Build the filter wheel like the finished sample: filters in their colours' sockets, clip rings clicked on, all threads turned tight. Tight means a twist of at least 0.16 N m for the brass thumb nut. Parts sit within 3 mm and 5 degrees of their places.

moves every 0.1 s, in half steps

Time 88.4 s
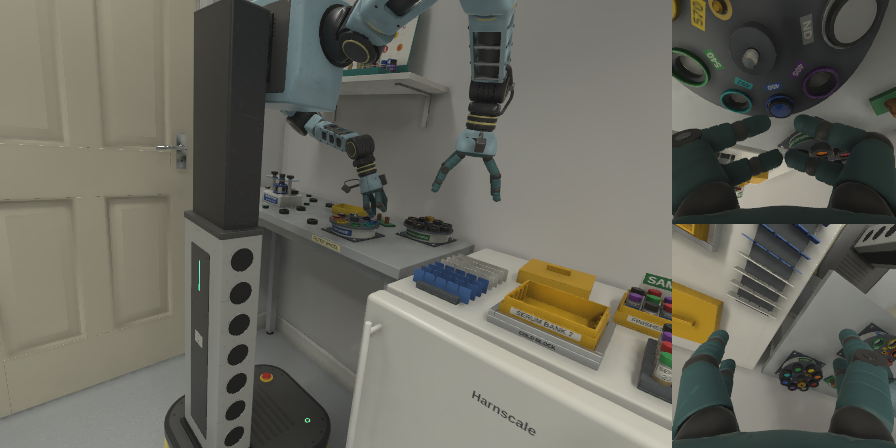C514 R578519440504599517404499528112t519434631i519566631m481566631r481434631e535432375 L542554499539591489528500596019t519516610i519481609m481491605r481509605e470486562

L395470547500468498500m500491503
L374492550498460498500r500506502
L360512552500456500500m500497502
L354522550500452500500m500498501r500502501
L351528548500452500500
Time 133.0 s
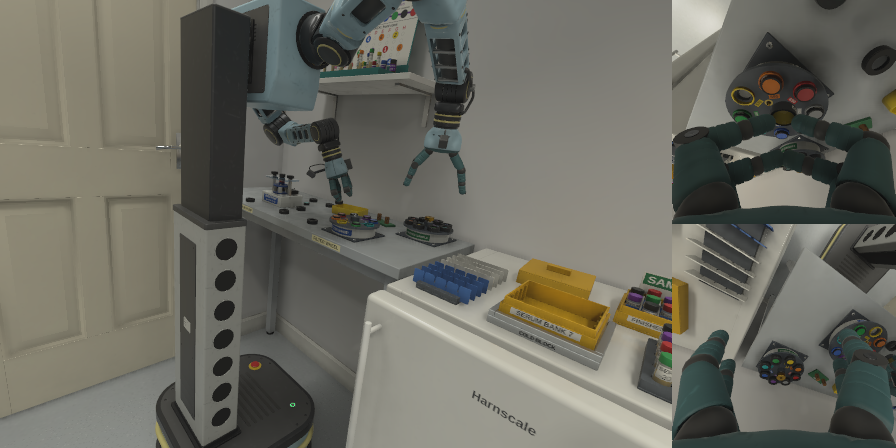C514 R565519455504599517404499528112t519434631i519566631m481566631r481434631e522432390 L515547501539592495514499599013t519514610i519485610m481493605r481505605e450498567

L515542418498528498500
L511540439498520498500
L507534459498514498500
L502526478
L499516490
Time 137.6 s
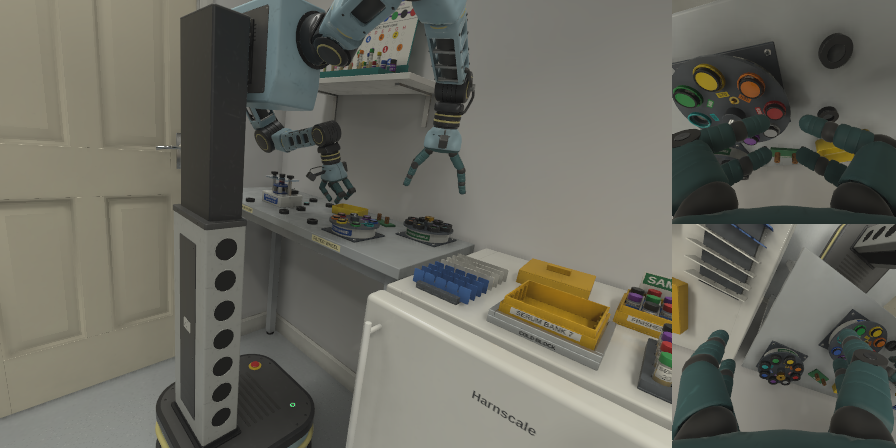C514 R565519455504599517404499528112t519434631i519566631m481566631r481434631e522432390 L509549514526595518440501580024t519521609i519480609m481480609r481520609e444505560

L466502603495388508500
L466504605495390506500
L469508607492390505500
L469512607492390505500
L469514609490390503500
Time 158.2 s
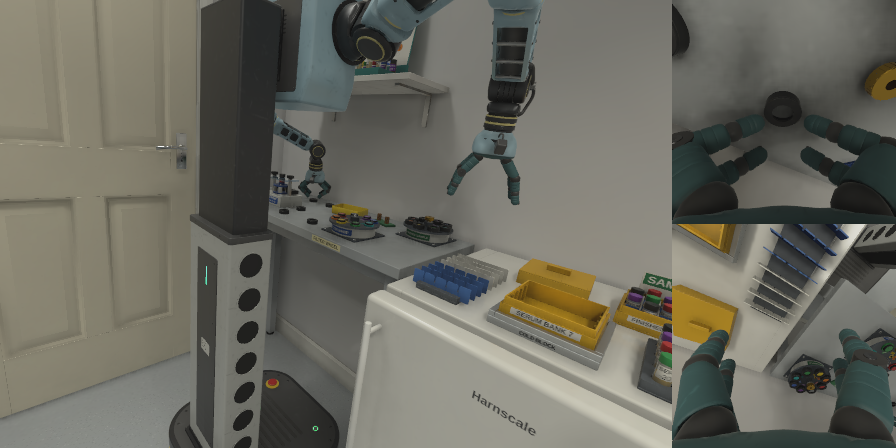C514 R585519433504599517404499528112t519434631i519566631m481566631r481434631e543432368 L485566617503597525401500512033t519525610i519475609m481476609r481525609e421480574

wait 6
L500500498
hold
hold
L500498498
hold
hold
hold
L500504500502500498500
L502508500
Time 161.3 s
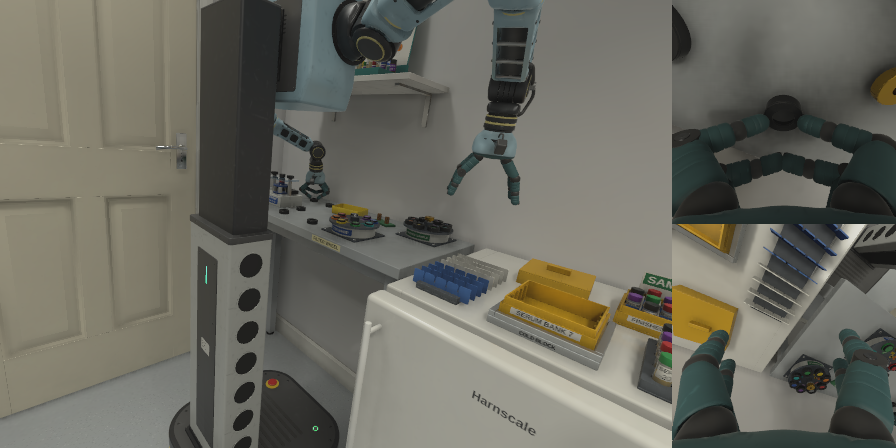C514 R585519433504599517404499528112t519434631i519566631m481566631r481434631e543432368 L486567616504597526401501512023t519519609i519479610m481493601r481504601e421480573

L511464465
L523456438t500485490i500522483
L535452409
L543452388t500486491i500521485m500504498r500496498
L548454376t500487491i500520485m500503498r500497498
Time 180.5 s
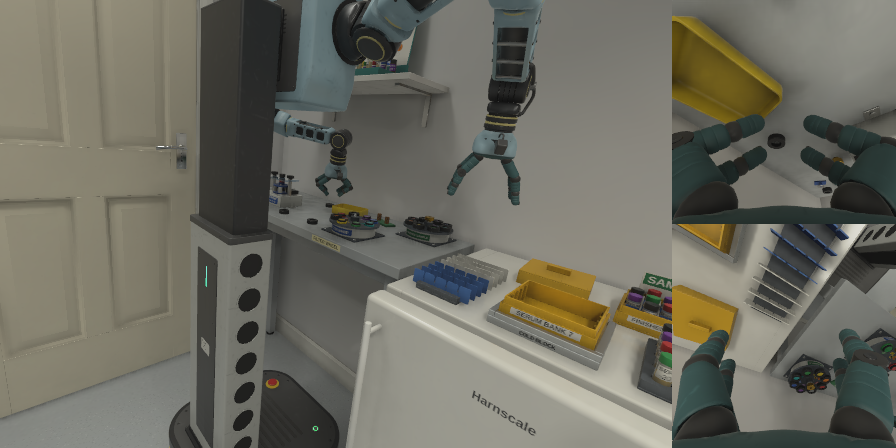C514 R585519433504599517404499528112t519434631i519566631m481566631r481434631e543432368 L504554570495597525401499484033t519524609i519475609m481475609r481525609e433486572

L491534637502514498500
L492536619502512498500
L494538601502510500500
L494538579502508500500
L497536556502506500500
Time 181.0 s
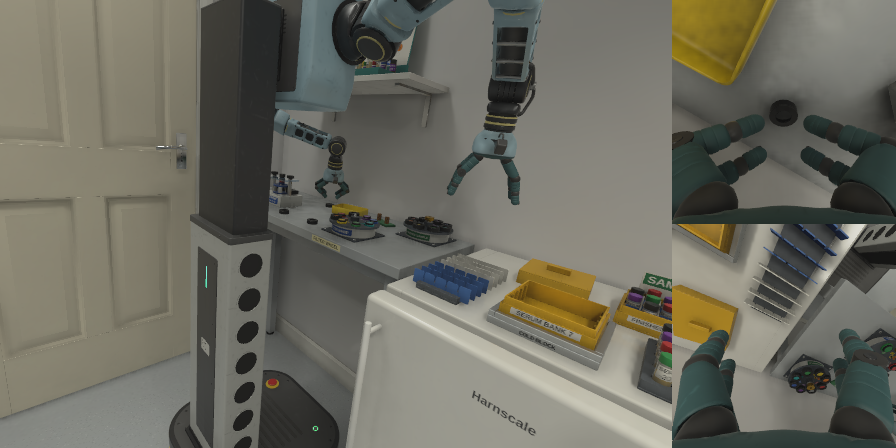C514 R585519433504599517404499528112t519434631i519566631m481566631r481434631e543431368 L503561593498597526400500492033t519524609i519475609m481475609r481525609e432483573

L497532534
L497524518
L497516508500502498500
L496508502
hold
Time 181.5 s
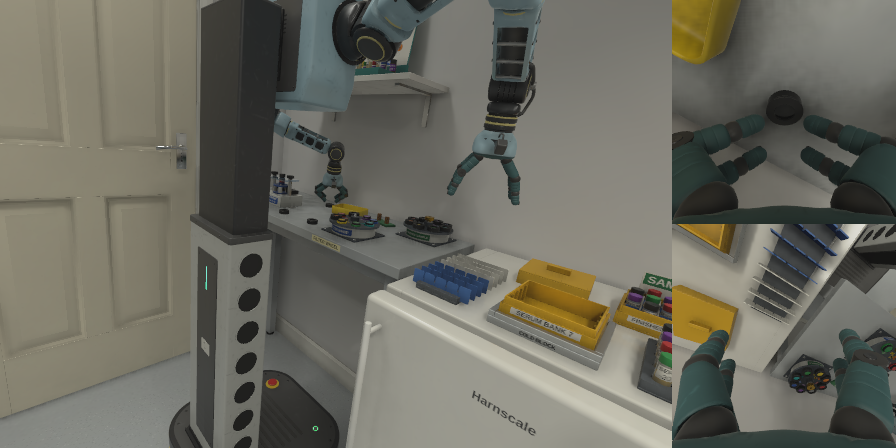C514 R585519433504599517404499528112t519434631i519566631m481566631r481434631e543431368 L503566598498597526400500494033t519524609i519475609m481475609r481525609e434484573

hold
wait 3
L498508500
L500514500
hold
L498508498
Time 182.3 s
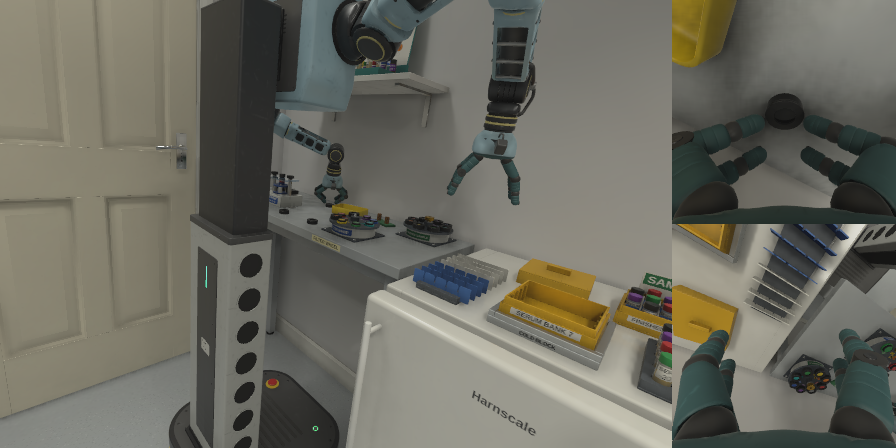C514 R585519433504599517404499528112t519434631i519566631m481566631r481434631e543432368 L503567598499597526400500494033t519524609i519475609m481475609r481525609e434485572

hold
hold
hold
hold
Lt500490500i500510500m500510500r500490500
Lt500496499i500506498m500506498r500494498
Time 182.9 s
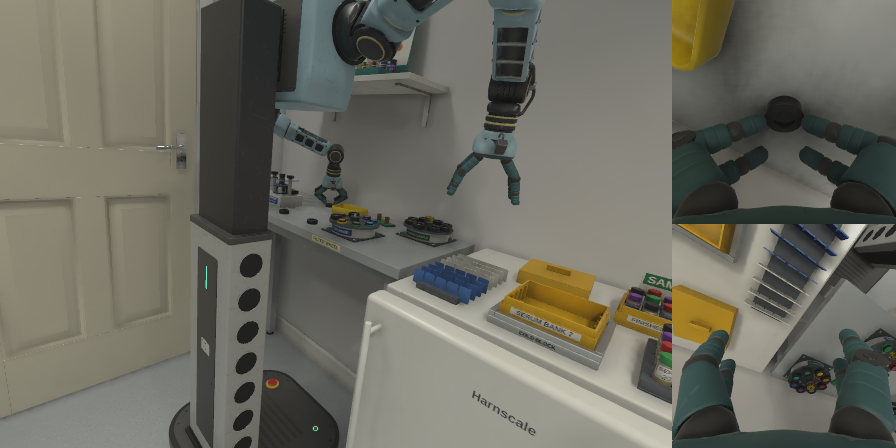C514 R585519433504599517404499528112t519434631i519566631m481566631r481434631e543431368 L503568598499597526400500494025t519520609i519479609m481479609r481521609e434485572

Lt500496500i500504500m500504500r500496500
Lt500502500i500499500m500505500r500495500
Lt500496498i500505498m500505498r500495498
Li500506497m500505497r500495497
L500496500t500495498i500507497m500504497r500496497
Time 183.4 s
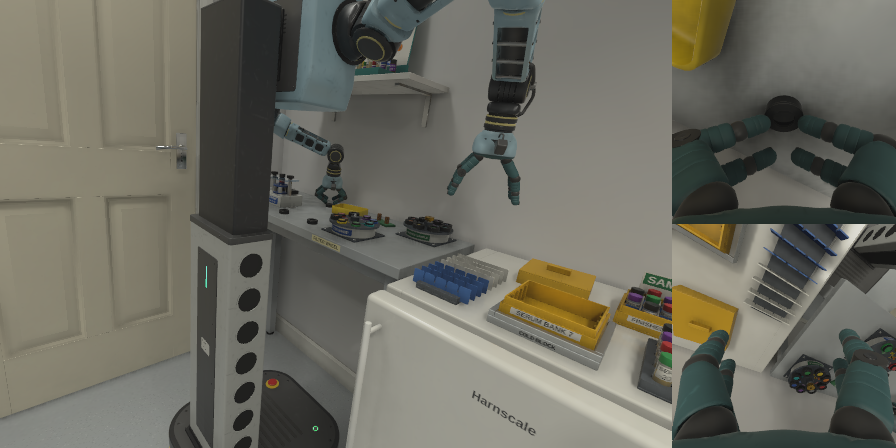C514 R585519433504599517404499528112t519434631i519566631m481566631r481434631e543432368 L503568598499597526400500494023t519520609i519480609m481486607r481514607e434485572

L500488498t500494497i500508496m500503498r500497498
L501474488m500503499r500497499
L504456474t500494497i500510495m500503499r500497499
L510444449t500493497i500511494e495484510
L520436422t500492496i500512493m500503498r500497498
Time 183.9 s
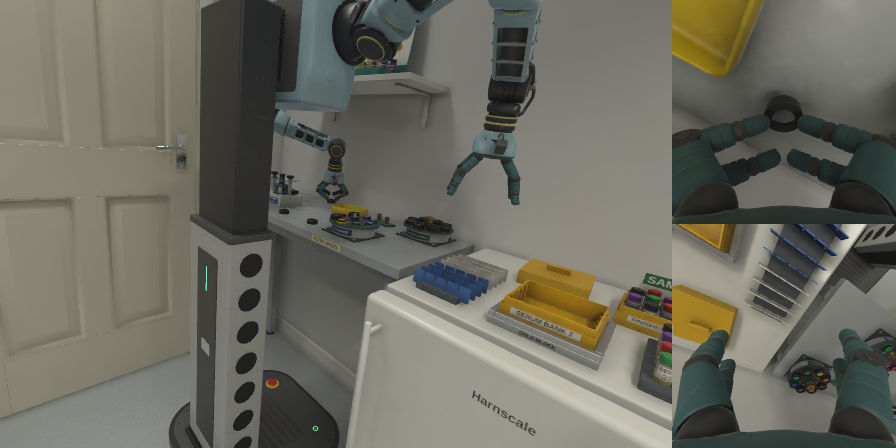C514 R585519433504599517404499528112t519434631i519566631m481566631r481434631e543432368 L505561593499597526400501494022t519519609i519480609m481489605r481510605e433484573

L528436397
L535440383i500513492m500503498r500497498
L540446374t500491495i500514491
L544454370i500515491m500502499r500498499
L545462368i500515490
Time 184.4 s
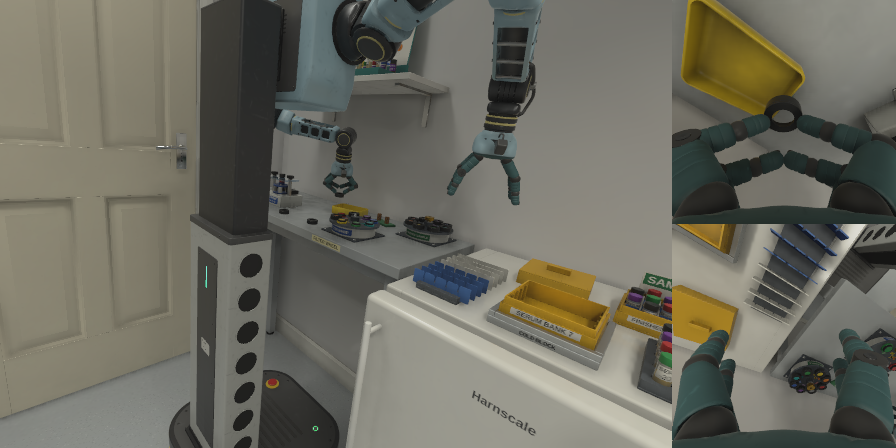C514 R585519433504599517404499528112t519434631i519566631m481566631r481434631e543432368 L512551570499597526400500494022t519519609i519480610m481492603r481507603e437485572

L547470368t500490494i500516489m500502499r500498499
L549476368
L549480368e585530459
L549486366t500493497i500512493m500498502r500502502e588528453
L549492366i500511493m500497502r500503502
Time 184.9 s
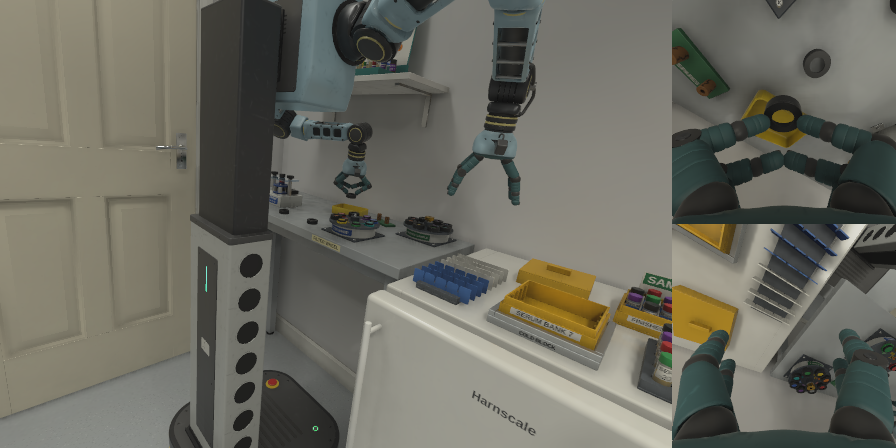C514 R585519433504599517404499528112t519434631i519566631m481566631r481434631e543432368 L521547545499597526400500494022t519519609i519480610m481492604r481507604e452491565

L550500370
L548508376
L543514388
L536520403t500493496i500512493
L530524421t500492495i500514491m500502499r500498499
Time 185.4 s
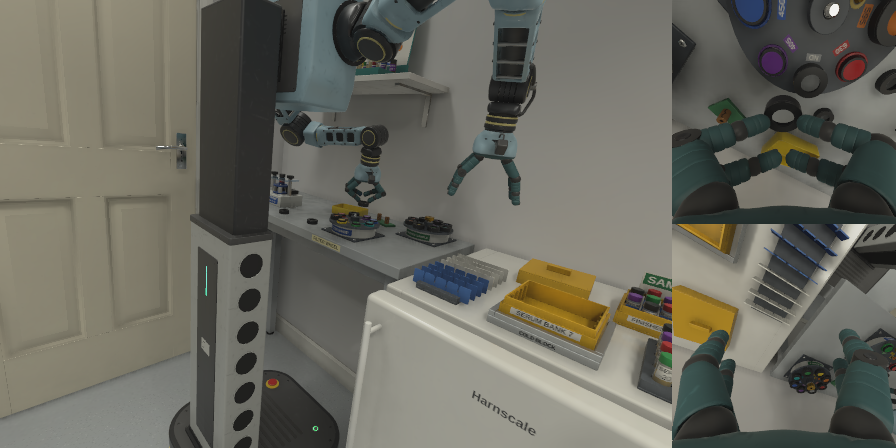C514 R585519433504599517404499528112t519434631i519566631m481566631r481434631e542432368 L530549523498597526400500494022t519519610i519480610m481490605r481509605e467496552

L523526438t500490494i500516489m500504497r500496497
L515526457t500489493i500517488m500505496r500495496
L508524473t500488492i500519486m500505496r500495496
L503516486t500491494i500515490m500500501r500500501
Lt500494496i500510493m500495503r500505503
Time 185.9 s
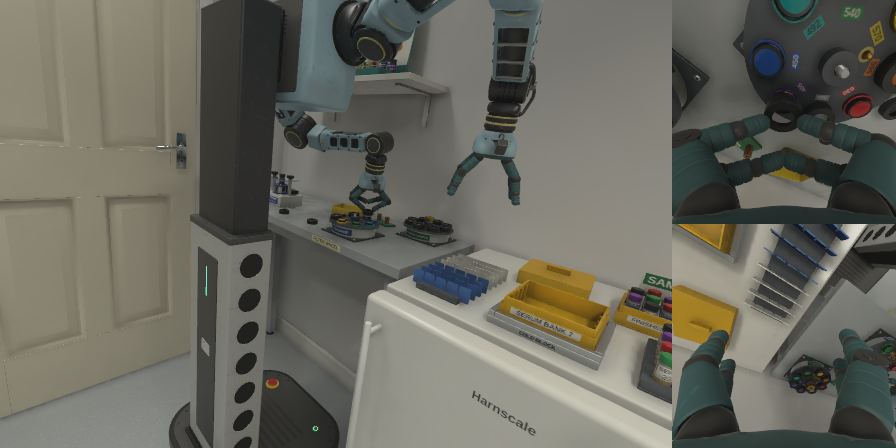C514 R585519433504599517404499528112t519434631i519566631m481566631r481434631e543432368 L533553515498597526400500494022t519519609i519480610m481493603r481507603e471497545

Lt500494497i500510494
L498500500500500500500
Li500511494m500499501r500501501
Lt500493496i500512493m500501500r500499500
Lm500502499r500498499
L496500500
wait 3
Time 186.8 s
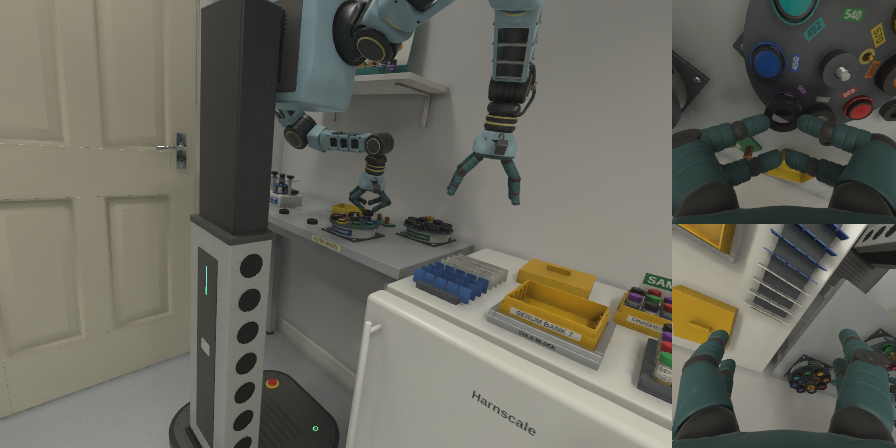C514 R585519433504599517404499528112t519434631i519566631m481566631r481434631e543432368 L533554515498597526400500494022t519519610i519480610m481491604r481509604e471497545

L496502498
L494506498
L494512498i500511493m500499500r500501500
L494514498
L496514498
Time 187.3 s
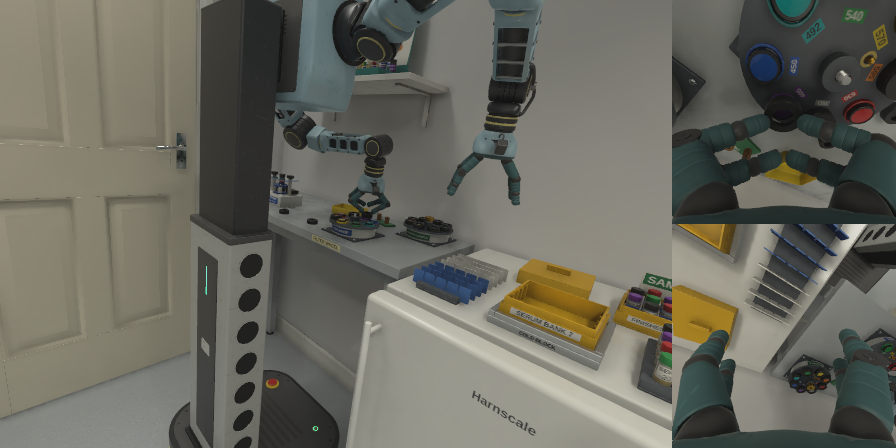C514 R585519433504599517404499528112t519434631i519566631m481566631r481434631e543432368 L533556515498597526400500494022t519519610i519480610m481490604r481510604e471498545

L498512498
Li500512493
L498504500m500501500r500499500
Lt500495497
Lm500502499r500498499
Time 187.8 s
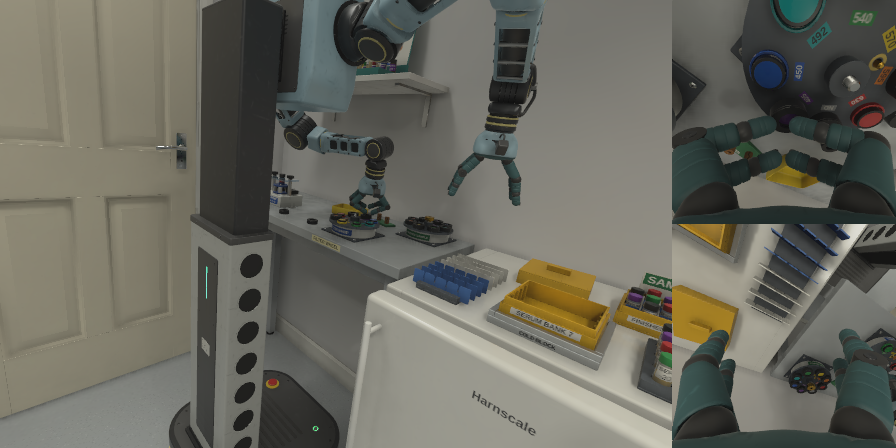C514 R586520433504599517404499528112t519434631i519566631m481566631r481434631e543432368 L534557515498597526400500494009t519512606i519486607m481491604r481509604e471498544

Lt500502504i500500503m500495505r500505505
hold
Lt500503503i500500503m500495504
Li500502501
L498500500
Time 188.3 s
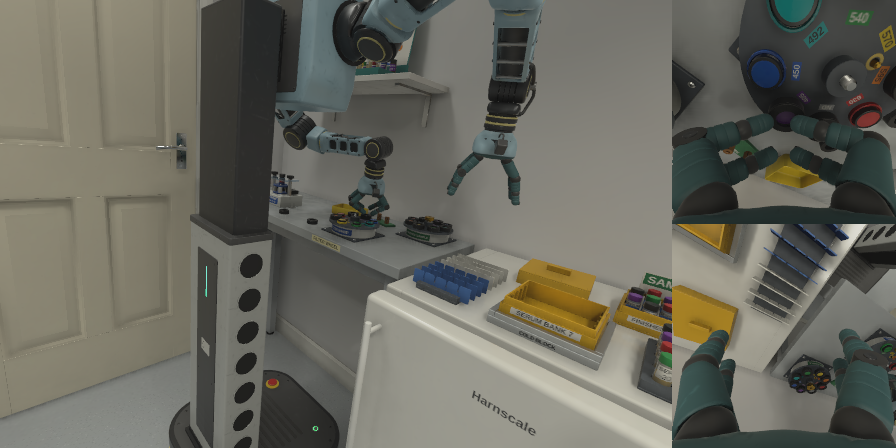C514 R585519433504599517404499528112t519434631i519566631m481566631r481434631e542432368 L533557515498597526400500494013t519513608i519483611m481486609r481514609e471498544

Lt500502501i500503499
Lt500502501i500503499
Lt500502501i500503499
Li500504498
Lt500504501i500501498m500497500r500503500
L494498500t500514501i500492498m500489500r500511500
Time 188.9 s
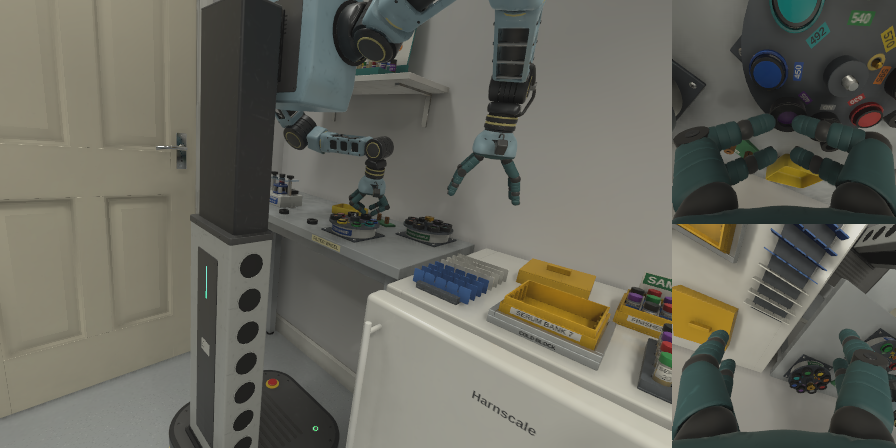C514 R585519433504599517404499528112t519434631i519566631m481566631r481434631e542432368 L533557515498597526400500494013t518515609i519485610m481485609r481514609e471498544

L494494500t500516501i500490498
Lt500514501i500490499m500492500
L498492500t500504500i500495500
L498494502t500501500
L496494504t500499500i500500501
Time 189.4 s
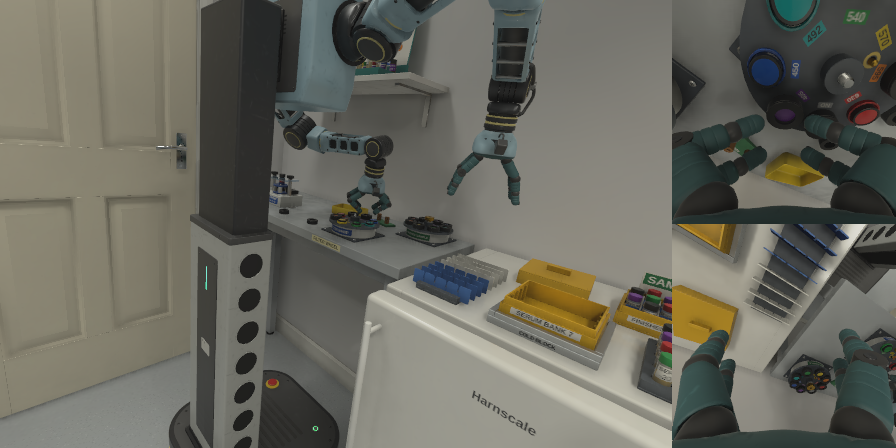C514 R585519433504599517404499528112t519434631i519566631m481566631r481434631e543432368 L533556515498597526400500494034t518525610i519475609m481475609r481525609e471498544

hold
hold
hold
hold
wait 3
L498508500
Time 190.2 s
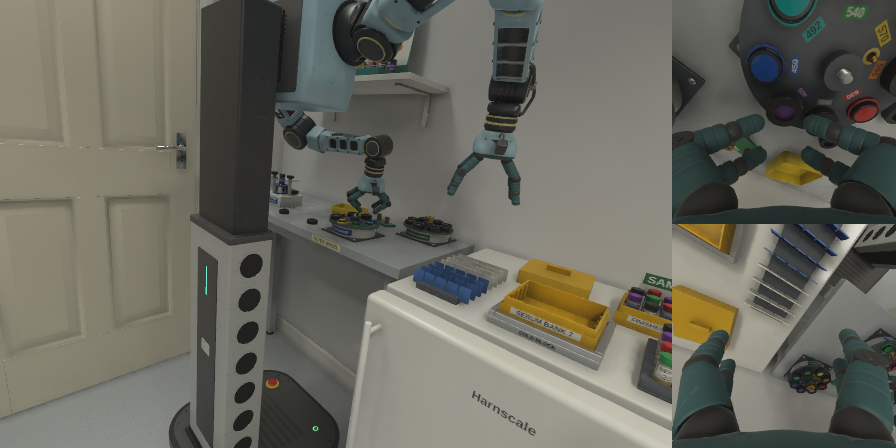C514 R585519433504599517404499528112t519434631i519566631m481566631r481434631e543432368 L533555515498597526400500494033t518525610i519475610m481475609r481525609e471498545

L498514502
hold
L496508500
hold
hold
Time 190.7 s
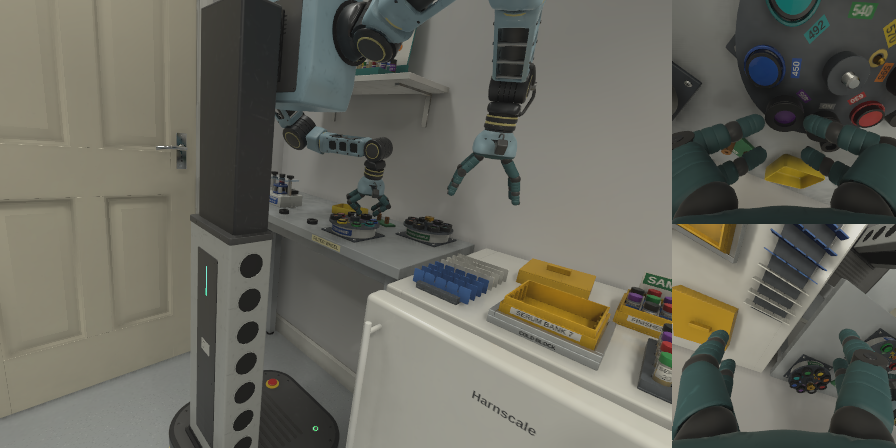C514 R585519433504599517404499528112t519434631i519566631m481566631r481434631e543432368 L533557516498597526400500494033t518525610i519475610m481475609r481525609e471498545

hold
Lt500495499i500505499m500506500r500494499
Lt500497499i500502499m500503499r500497499
Lt500494496i500509495m500510495r500491495
Lt500495500i500505500m500505500r500495500
hold
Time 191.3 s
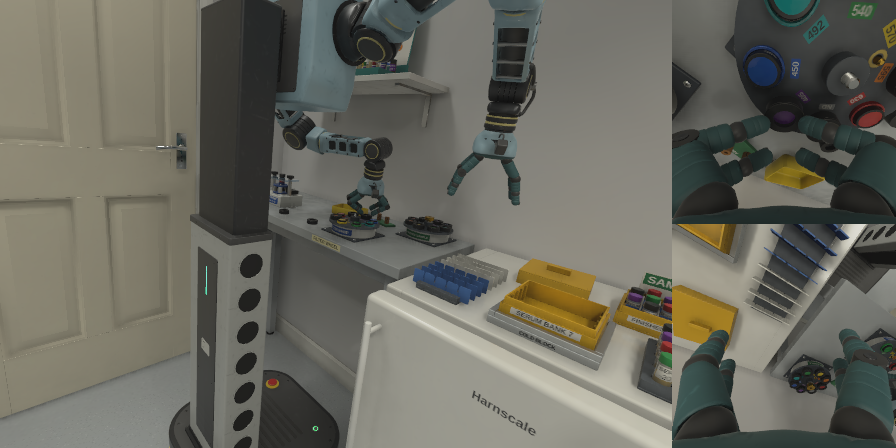C514 R585519433504599517404499528112t519434631i519566631m481566631r481434631e543432368 L533557516498597526400500494023t518520608i519481608m481483607r481518607e470498545

Lt500502501i500499501m500503502r500497502
Lt500498499i500504498m500502499r500498499
Lt500498498m500502498r500498498
Lt500496499i500505498m500502498r500498498
hold
Lm500501500r500499500
hold
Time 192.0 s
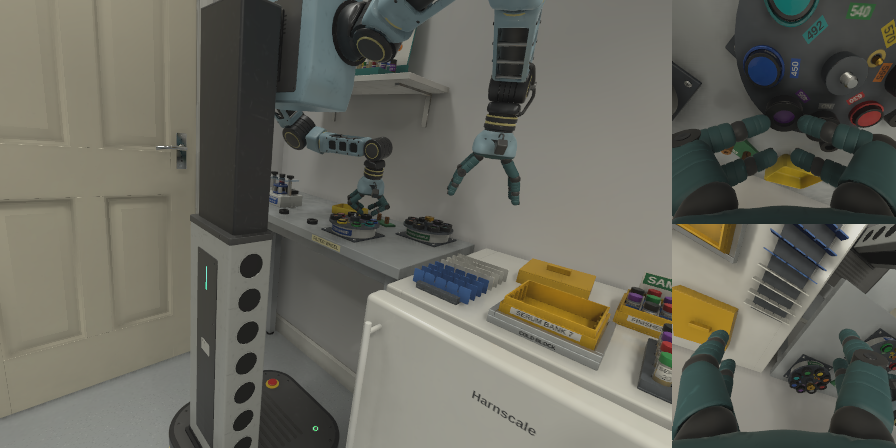C514 R585519433504599517404499528112t519434631i519566631m481566631r481434631e543432368 L533557516498597526400500494022t519519609i519480609m481486607r481514607e470498545

hold
L498502502
L498506502
L498512502
L498520504
L498526504
L498530506
L498530506
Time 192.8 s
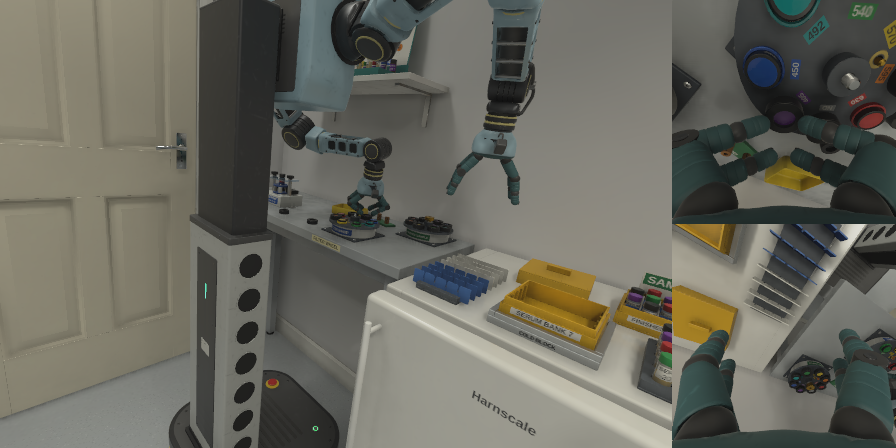C514 R585519432504598517404499528112t519434631i519566631m481566631r481434631e543432368 L533558516499597525400500494023t518520607i519480607m481486607r481514607e470498545

L498526504
L498516504
L498506502
L498500502
L498496502
